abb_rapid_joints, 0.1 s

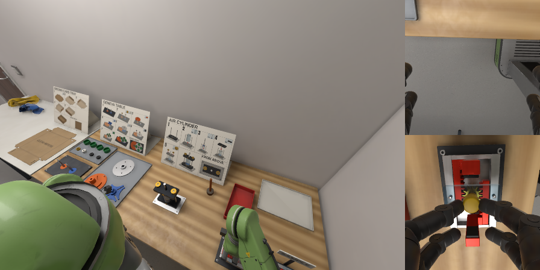R joints -42 -48 76 81 127 139 -11, 293 -6 82, 0 0 -100, -100 0 0, 13, tips 18 -15 147, 18 14 147, -18 22 146, -18 -22 146. L joints 74 -61 92 87 75 -165 91, 152 445 170, 0 0 -100, 0 -100 0, 126, tips 18 74 147, 18 -74 147, -18 -74 147, -18 74 147. Torso joints 780. Base. Camera 108 34 785, 69 30 -66, 40 -92 0
T_ROB_R: MoveAbsJ [-41.9,-48.0,75.7,80.7,126.7,139.2,-11.2], vmax, fine, tool0;
T_ROB_R: g_MoveTo 13.5;
T_ROB_R: Set_thumb [17.8,-15.4,146.8];
T_ROB_R: Set_index [18.4,14.0,147.4];
T_ROB_R: Set_middle [-18.4,22.4,146.4];
T_ROB_R: Set_ring [-18.4,-22.2,146.3];
T_ROB_L: MoveAbsJ [73.7,-60.7,91.7,87.3,74.8,-164.6,91.1], vmax, fine, tool0;
T_ROB_L: g_MoveTo 126.1;
T_ROB_L: Set_thumb [18.4,74.0,146.6];
T_ROB_L: Set_index [18.4,-74.1,146.5];
T_ROB_L: Set_middle [-18.4,-74.1,146.5];
T_ROB_L: Set_ring [-18.4,74.1,146.5];
Set_torso [780.1];
Set_base [0.0,0.0,0.0];

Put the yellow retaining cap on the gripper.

T_ROB_R: MoveAbsJ [-42.0,-47.8,75.4,80.7,126.8,139.0,-10.9], vmax, fine, tool0;
T_ROB_R: g_MoveTo 0.5;
T_ROB_R: Set_thumb [17.7,-7.3,143.9];
T_ROB_R: Set_index [18.4,1.2,142.8];
T_ROB_R: Set_middle [-18.4,22.0,146.5];
T_ROB_R: Set_ring [-18.4,-22.4,146.4];
